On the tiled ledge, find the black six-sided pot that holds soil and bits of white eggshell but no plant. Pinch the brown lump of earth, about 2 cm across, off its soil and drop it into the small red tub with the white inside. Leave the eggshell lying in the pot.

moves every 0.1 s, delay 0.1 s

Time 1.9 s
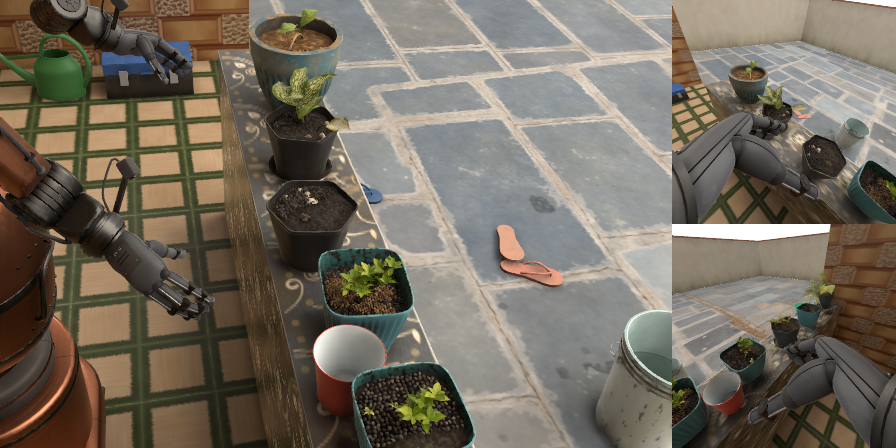C540 R461670422563566540548506413081t513490603i518589604m503590605r489590602e378577413 L438653536574559468476479405081t513510603i518411604m503411605r489410602e348569549

hold
Rm500499500
Ri498500500m500484499r500491501
Ri496500500m500463488r500464495
Ri496500500m501452468r502446473
Ri497500500m502462463r502455456
Rm502482471r502478459
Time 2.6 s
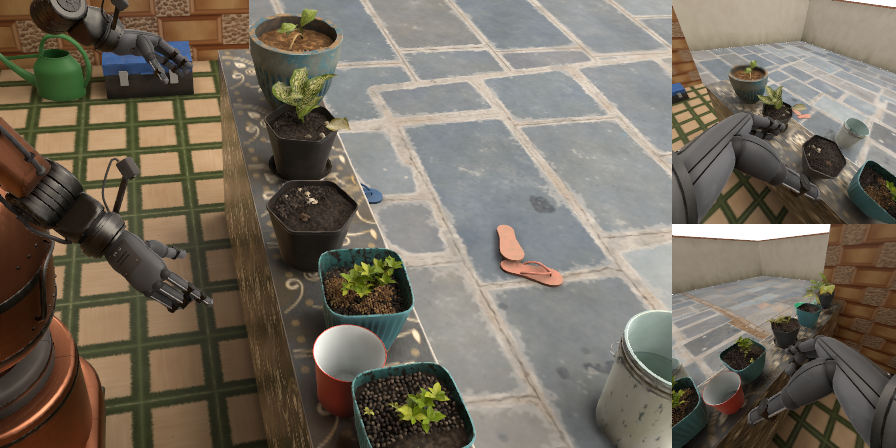C540 R461670422563566540548506413065t513490603i514589604m504546586r490545590e378577413 L438653536574559468476479405081t513510603i518411604m503411605r489410602e348569549

Rm501495487r501496477
Rm500498494
Rt500501500i500499500m500500496r500500497
R502502506499499500500t500503501i500497501
R504505516498497501500t500510503i500491503m500500497r500500497
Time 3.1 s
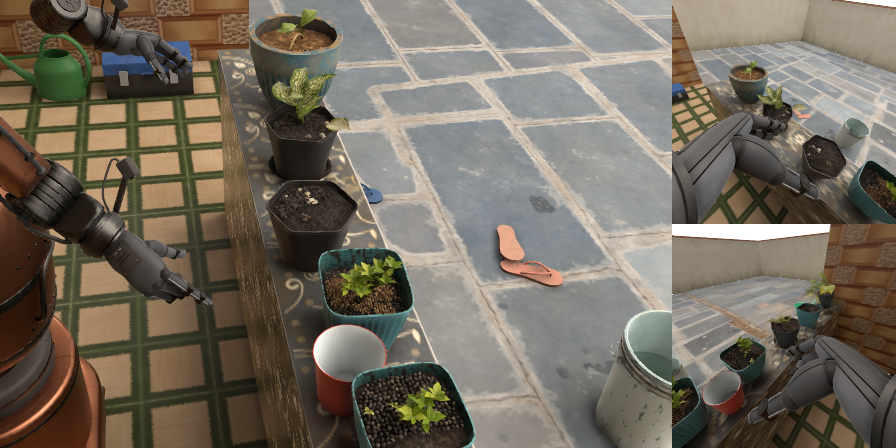C540 R461670422563566540548506413059t513490603i513588604m505536564r492534556e378577413 L438653536574559468476479405081t513510603i518411604m503411605r489410602e348569549

R508509528497495502500t500508502r500500498
R511512537497494502500t500503501i500497501m500501500r500500501
R513515544496493503500t500501500i500499500m500501500r500500501
R513516546495492503500t500510501i500490501m500500499r500500499
R514516547495492502500t500502499i500499499m500500501r501500500
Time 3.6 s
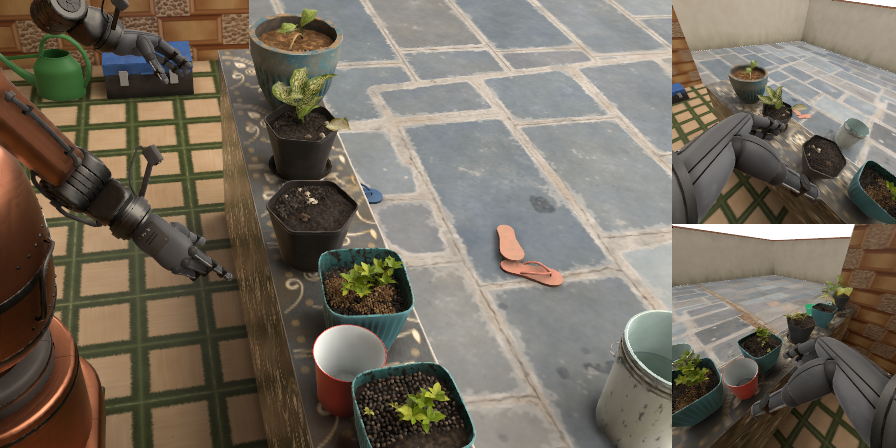C540 R466677441556571542557503418049t513497605i513581606m505537562r491534555e388581417 L438653536574559468476479405081t513510603i518411604m503411605r489410602e348569549

R514516547496492502500t500506501i500495501m500499500r500500499
R514517547496491503500t500515500i500486500m500500498r500500498
R515517547495491503500t500502500i500498500m500501500r500500501
R516517547495492503500t500511499i500489499m500500499r500500499
R515517546495492503500t500492498i500509498m500500502r500500502
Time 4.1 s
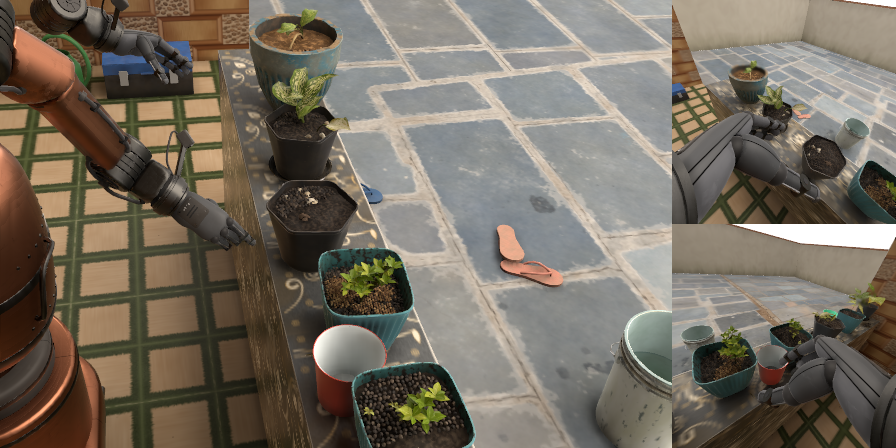C540 R473686467545578543570499428031t513509606i513569607m505537561r492534554e404589429 L438653536574559468476479405081t513510603i518411604m503411605r489410602e348569549

R515518546495491503500t500495498i500505498
R516519545496492502500t500503499i500496499m500500501
R517520545496492503500t501519497i501480497m500500498r500500499
R518520545495492503500t500505500i500495500m500500501r500500501
R518520545495491502500t500506500i500496500m501500500r499500500
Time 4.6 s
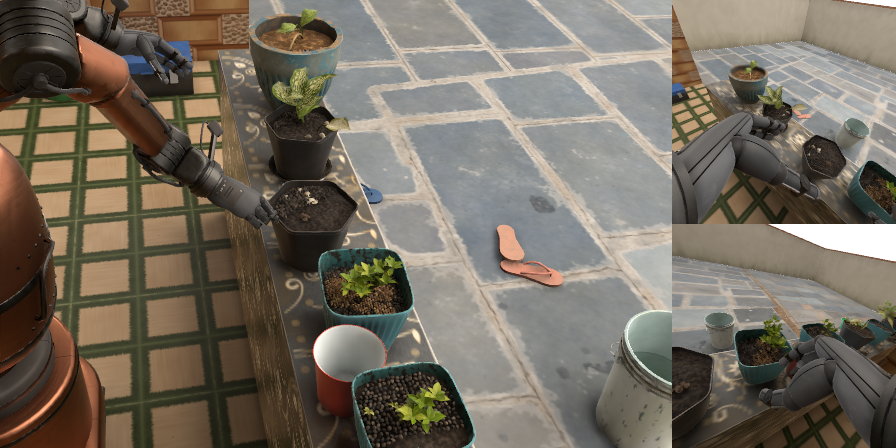C540 R481697492534584542580497440019t513517604i513560605m505537561r492534555e415600446 L438653536574559468476479405081t513510603i518411604m503411605r489410602e348569549

R519521543495491502500t499496501i499505501m500500501r500500501e513528529
R520522541495492503500i499502500
R522523541496492503500
R521523536497494502500
R519522527t500499500
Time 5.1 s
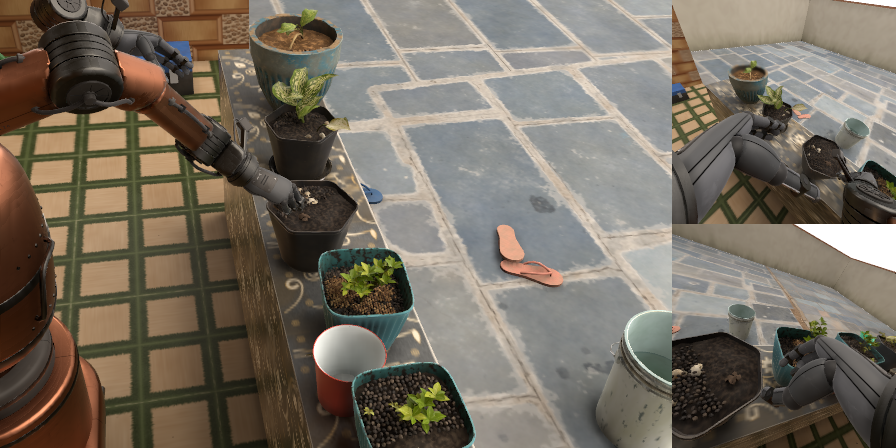C540 R491710515524589539589497454023t513515605i512564605m505537562r492534556e422616464 L438653536574559468476479405081t513510603i518411604m503411605r489410602e348569549

R516518519
R513514513
R508508507
hold
R501499500
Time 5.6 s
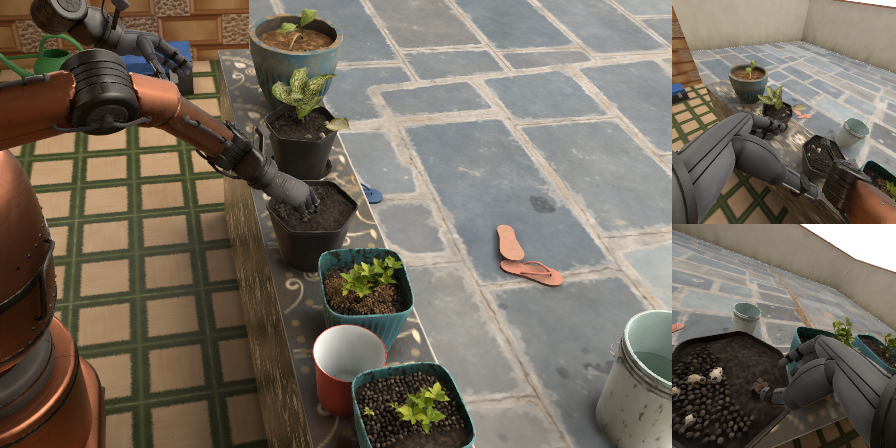C540 R497718524523589538589497455024t513514605i512565605m505537562r492534556e423630473 L438653536574559468476479405081t513510603i518411604m503411605r489410602e348569549

hold
hold
R499505501
R498511504
R498516506500499499500
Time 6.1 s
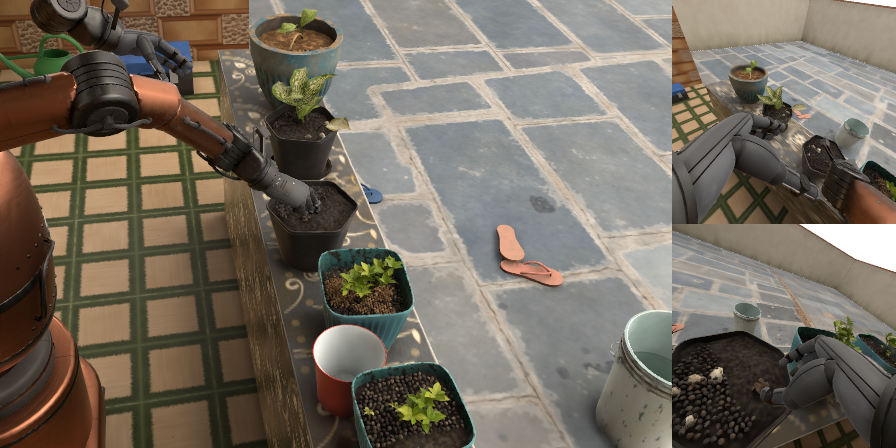C540 R498719524523589539589496455024t513514605i512565605m505537562r492534556e423631473 L438653536574559468476479405081t513510603i518411604m503411605r489410602e348569549

R500517507t500502500i500499500
R501514506500500500500t500505500i500495500
R502509504
R501505502t500505500i500495500
Rt500505500i500495500
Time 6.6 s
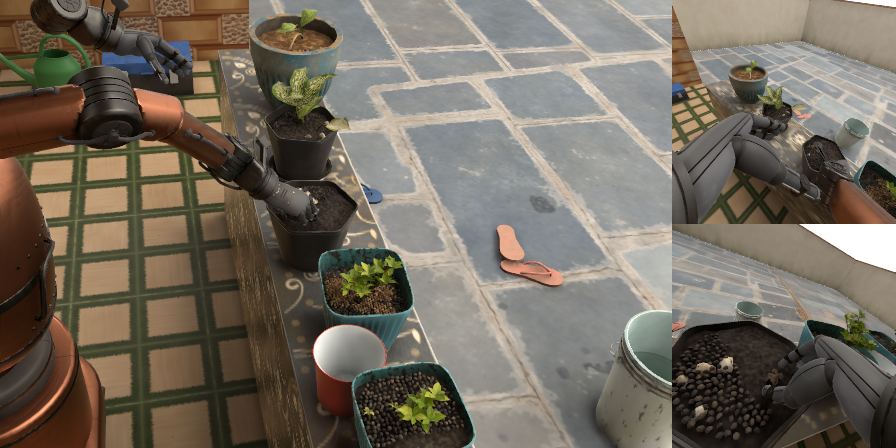C540 R498726527523589539589496455018t513518605i512561605m505536562r492534556e423638476 L438653536574559468476479405081t513510603i518411604m503411605r489410602e348569549

R500500500i500495500
Rt500505500i500495500
Rt499505500i500495500
Ri500495500
Rt499505500i500495500
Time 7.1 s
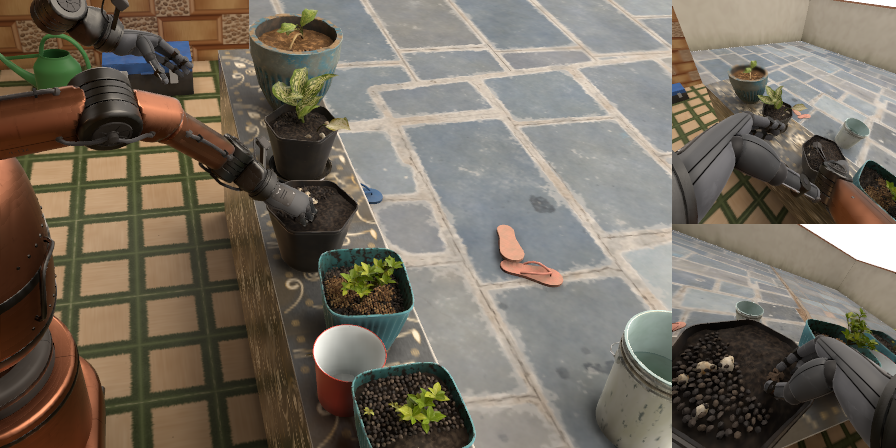C540 R498727527523589539589496455009t513524605i513554605m505536562r492534556e423639476 L438653536574559468476479405081t513510603i518411604m503411605r489410602e348569549

Rt500505500
Rt500505499i501496499
Rt500509497i501492497m500500498r500500498
Rt501512496i502488496m500500497
Ri502489496r500500497
R500498500t500508498i501493498m500500497
R500495500t500507498m500500497r500500498
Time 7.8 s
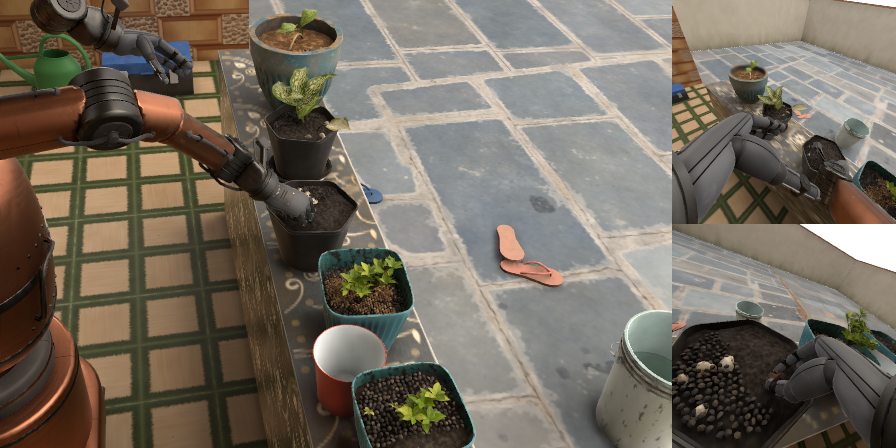C540 R498727527523589539589496455005t513526605i513552605m505537560r492534554e423639476 L438653536574559468476479405081t513510603i518411604m503411605r489410602e348569549

R500491500r500500498
R499487499m500500497r500500498
R498484498
R497481496m500500498r500500498
R497483495m500500498r500500498
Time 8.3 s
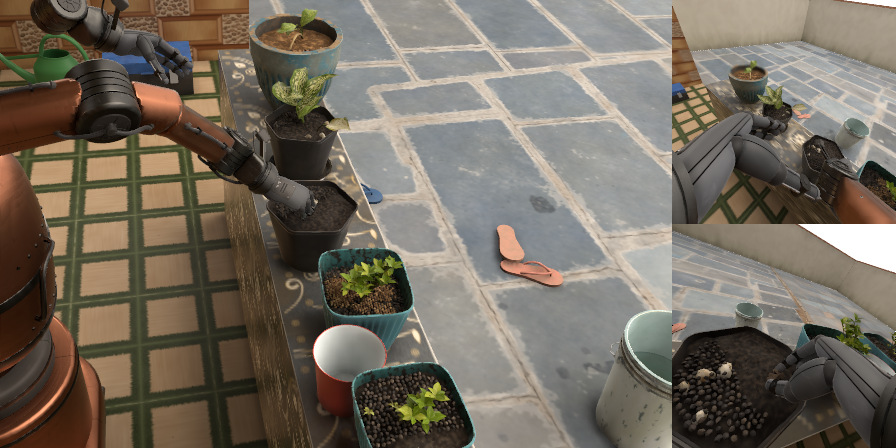C540 R498721527523589539589496455006t513526605i513552605m505537556r492534551e423634475 L438653536574559468476479405081t513510603i518411604m503411605r489410602e348569549

R497486495
R497492497
R499496499m500501499r500501499
hold
hold
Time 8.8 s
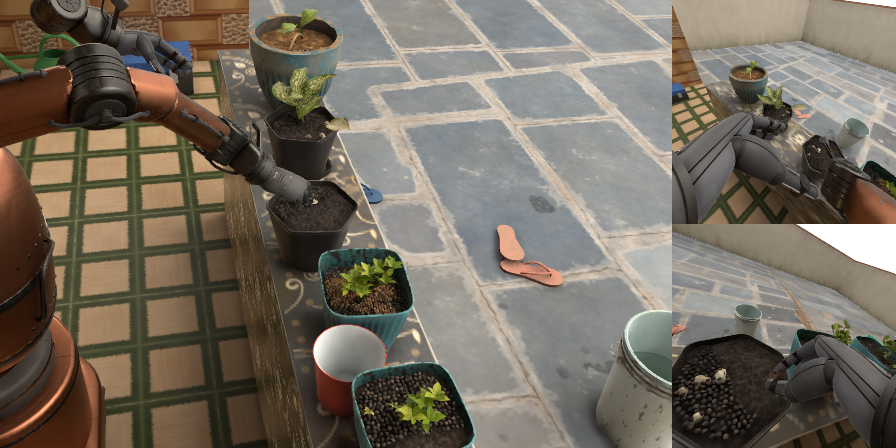C540 R496716525523589539589496455006t513526605i513552605m505537554r492534549e422628473 L438653536574559468476479405081t513510603i518411604m503411605r489410602e348569549

R500498498
R500492492500501499500t501508498r500501499
R500484483499502499500
R502478472498502499500
R504475463498503498500
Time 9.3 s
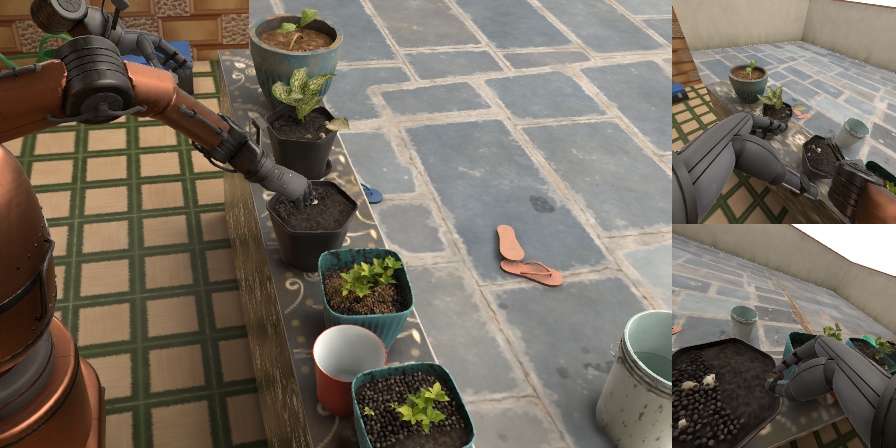C540 R497711520525589537589494454006t513526605i513552605m505538553r492536547e422624471 L438653536574559468476479405081t513510603i518411604m503411605r489410602e348569549

R506477456498504497500
R508480452498504497500
R509484451498504498500
R510488449497504498500
R512493449497503497500
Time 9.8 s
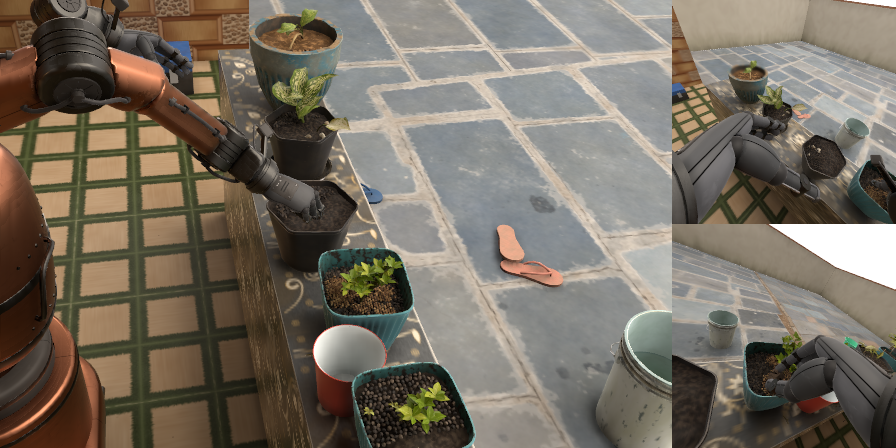C540 R502700495532589532585488448006t513526605i513552605m505538553r492536547e421612458 L438653536574559468476479405081t513510603i518411604m503411605r489410602e348569549

R513496448498504497500e501498472
R514500448498504497500
R514504449498504497500
R514509450498504497500
R515515452497504497500
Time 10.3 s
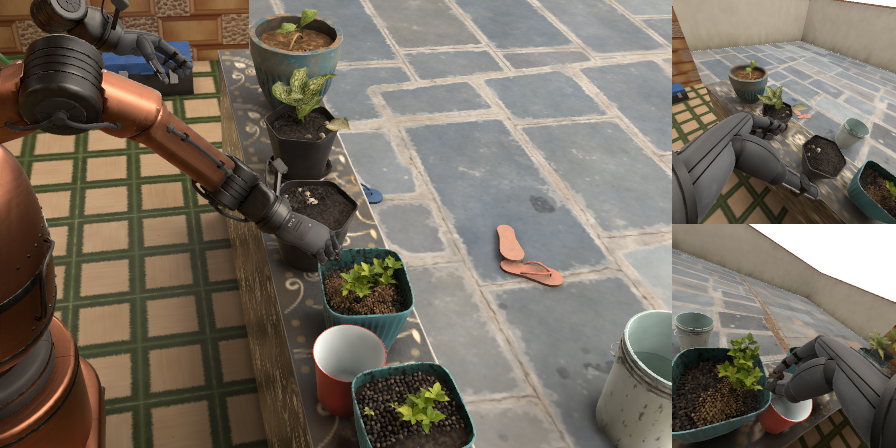C540 R510700467539588526580481443006t513526605i513552605m505538553r492536547e422611444 L438653536574559468476479405081t513510603i518411604m503411605r489410602e348569549

R515524456497504497500
R514531461498503497500
R512539469499502498500
R510544476
R506543486
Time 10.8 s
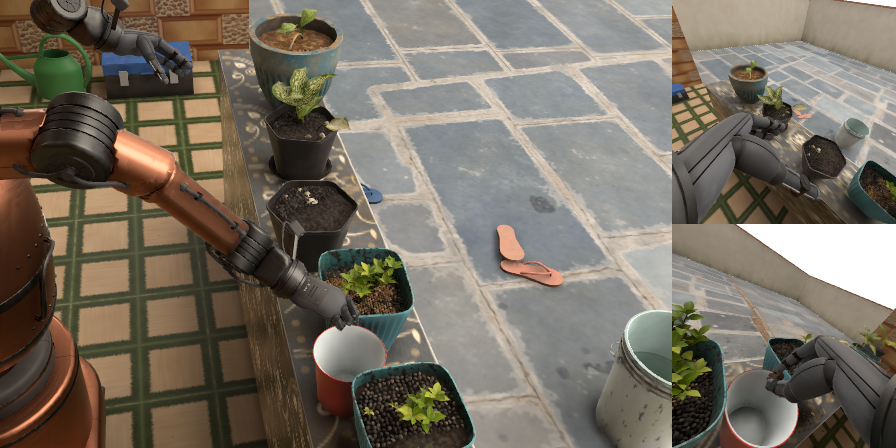C540 R518717446544588521576476439006t513526605i513552605m505538553r492536547e427626436 L438653536574559468476479405081t513510603i518411604m503411605r489410602e348569549

R503537493t502509497i501491497
R501529497t502510497
R500520499t502511497i502490497m500500499
R500510500
R500503500i502490497
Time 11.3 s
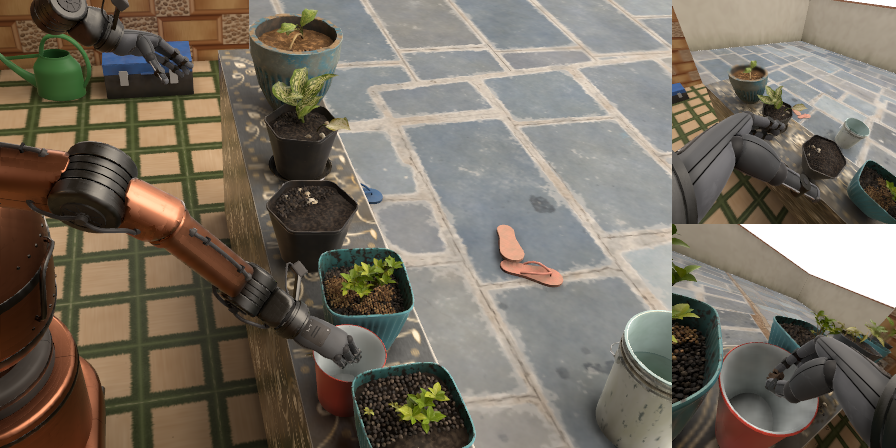C540 R520733443544587521576476439006t514526604i513552605m505538553r492536547e429643435 L438653536574559468476479405081t513510603i518411604m503411605r489410602e348569549

hold
hold
Rt501509498i501491498
Rt500503499i500497499
Rt500499500i500501500
Rt500497500i500503500
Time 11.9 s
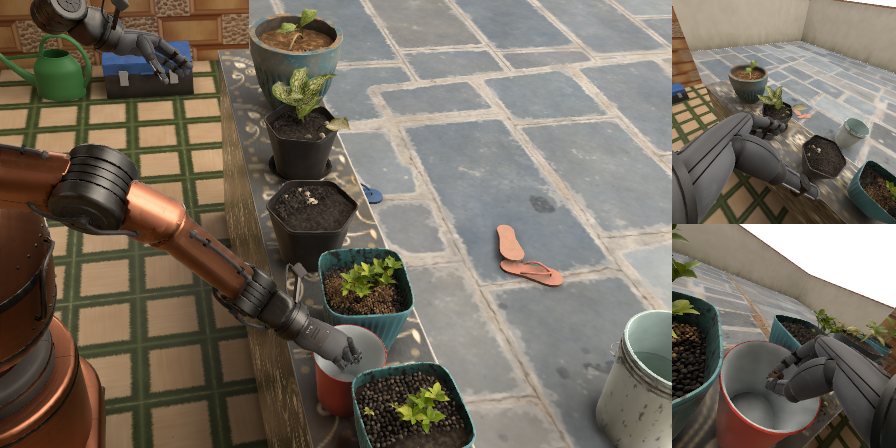C540 R520734443544587521576476439006t514527605i513552606m505538552r492536547e429644435 L438653536574559468476479405081t513510603i518411604m503411605r489410602e348569549

Rt500495500i500505500
Rt500494500i500506500m500499504r500499504
Rt499496500i499504500m500500505
Rm500500506r500499504
R500498500t499498500i499502500m500500505r500499504
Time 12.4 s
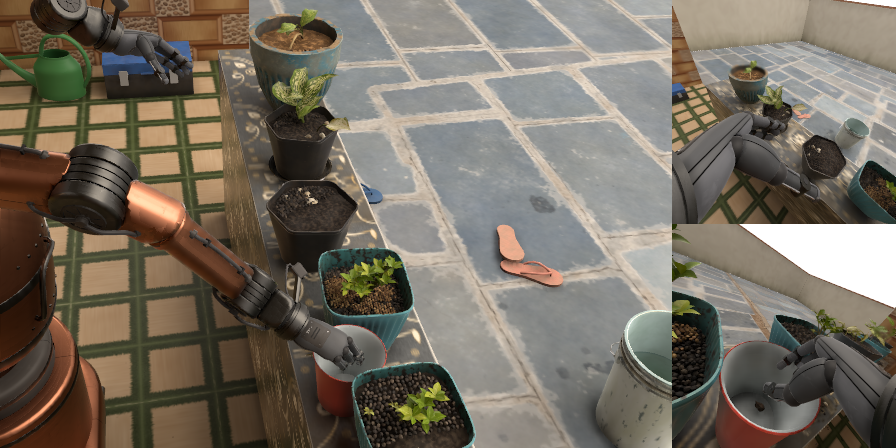C540 R520734443544587521576476439015t513520605i513559606m505537555r492535550e429644435 L438653536574559468476479405081t513510603i518411604m503411605r489410602e348569549

R498490500t500498500m500499504r500499504
R496481500t500495500i500504500m500499503
R494471500t500495500i500504500m500500502r500500502 L499499500
R492464501i500504500m500500502
R489460500t500494500i500506500e492461493
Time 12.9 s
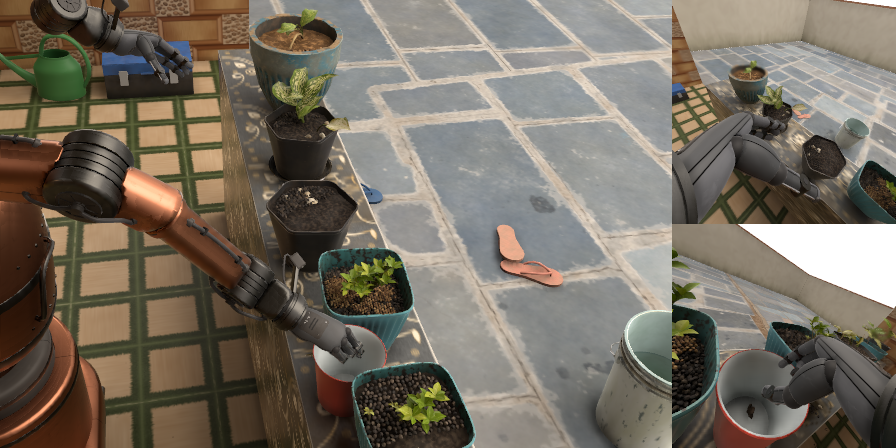C540 R519726443544587521576476439020t513516605i513562606m506536561r492534555e428636434 L438653536574559468476479405081t513510603i518411604m503411605r489410602e348569549

R487460500t500496500i500504500e489461492
R486462501t500493500i500507500
R485465501t500496500i500504500
R487473500t500494500i500505500
R490479500
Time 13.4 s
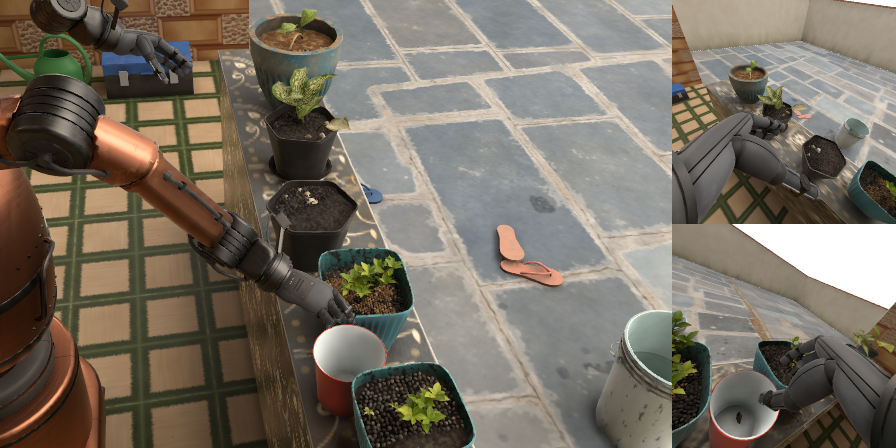C540 R512705443544587520576476439032t512509605i512570606m506536562r492534555e423616430 L438653536574559468476479405081t513510603i518411604m503411605r489410602e347569549

R494488501
hold
R500500500
hold
hold
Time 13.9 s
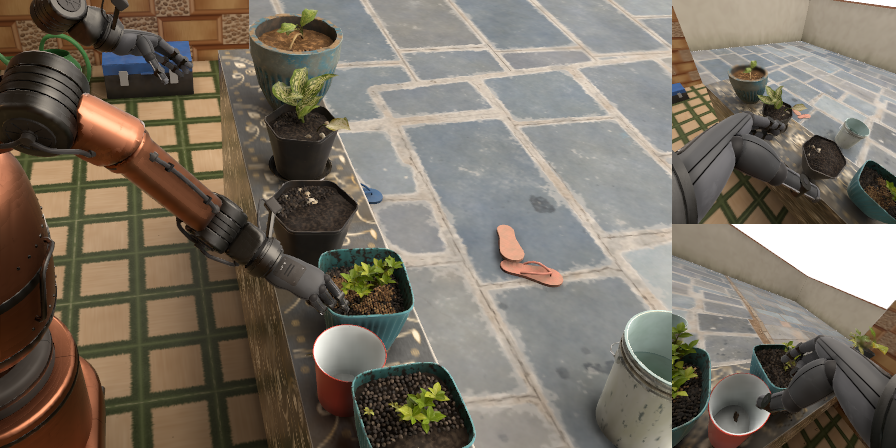C540 R509700443544587521576476439037t512505605i512573606m506536562r492534555e420610430 L438653536574559468476479405081t513510603i518411604m503411605r489410602e347569549

hold
hold
hold
hold
hold
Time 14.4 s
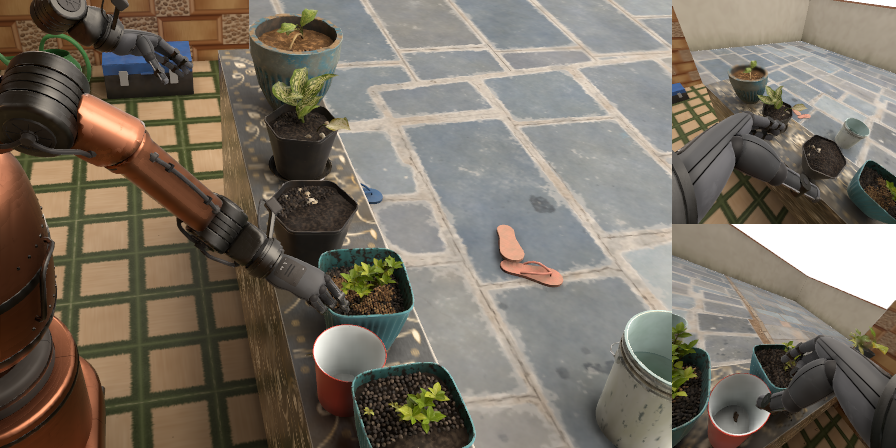C540 R509700443544587520576476439037t512505605i512573606m506536562r492534555e420610430 L438653536574559468476479405081t513510603i518411604m503411605r489410602e347569549

hold
hold
hold
hold
hold
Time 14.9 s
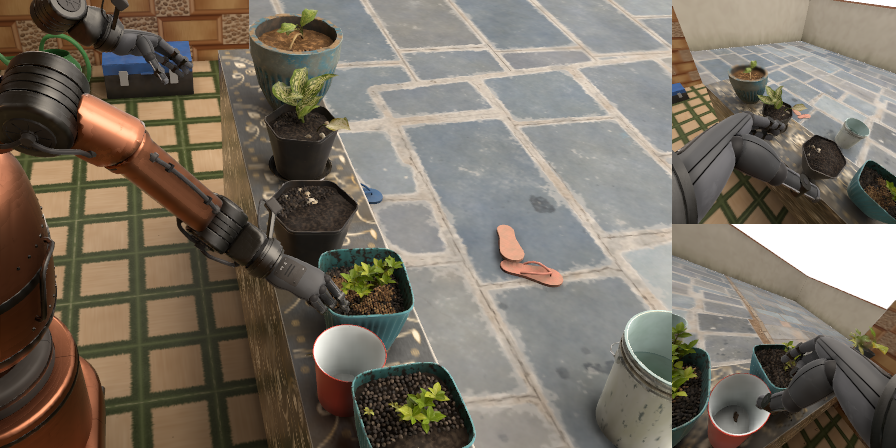C540 R509700443544587521576476439037t512505605i512573606m506536562r492534555e420610430 L438653536574559468476479405081t513510603i518411604m503411605r489410602e347569549

done
